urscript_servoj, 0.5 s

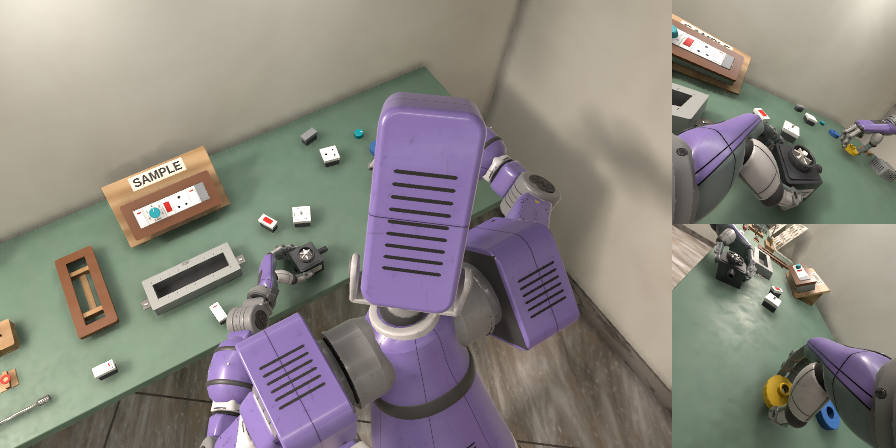R joints 66 50 -41 73 88 -65 -58, 549 -307 34, 2 -4 -100, 50 86 -2, 42, tips 15 18 124, 24 74 125, 6 74 125, -10 42 56. L joints 25 33 -30 109 57 -25 41, 439 16 35, 3 -89 -45, -100 -3 0, 56, tips 15 -10 124, 21 -81 125, 4 -81 125, -13 -81 122. Torso joints 440. Base. Camera -155 229 1210, 47 -24 -85, -49 -87 -2
servoj([1.1441, 0.8792, -0.7092, 1.2720, 1.5412, -1.1292, -1.0057]) # right
rq_move(144) # right
set_thumb([0.015, 0.018, 0.124]) # right
set_index([0.024, 0.074, 0.125]) # right
set_middle([0.006, 0.074, 0.125]) # right
set_ring([-0.010, 0.042, 0.056]) # right
servoj([0.4337, 0.5701, -0.5321, 1.8955, 0.9981, -0.4372, 0.7148]) # left
rq_move(106) # left
set_thumb([0.015, -0.010, 0.124]) # left
set_index([0.021, -0.081, 0.125]) # left
set_middle([0.004, -0.081, 0.125]) # left
set_ring([-0.013, -0.081, 0.122]) # left
set_torso([0.440])
set_base([0.000, 0.000, 0.0000])

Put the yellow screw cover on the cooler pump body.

servoj([1.2084, 0.8247, -0.7892, 1.4534, 1.6021, -1.3956, -1.4215]) # right
rq_move(184) # right
set_thumb([0.017, 0.046, 0.117]) # right
set_index([0.022, 0.059, 0.122]) # right
set_middle([0.006, 0.060, 0.121]) # right
set_ring([-0.010, 0.043, 0.056]) # right
servoj([0.4337, 0.5703, -0.5324, 1.8946, 0.9996, -0.4378, 0.7150]) # left
rq_move(145) # left
set_thumb([0.016, -0.041, 0.118]) # left
set_index([0.021, -0.063, 0.123]) # left
set_middle([0.004, -0.070, 0.123]) # left
set_ring([-0.012, -0.077, 0.121]) # left
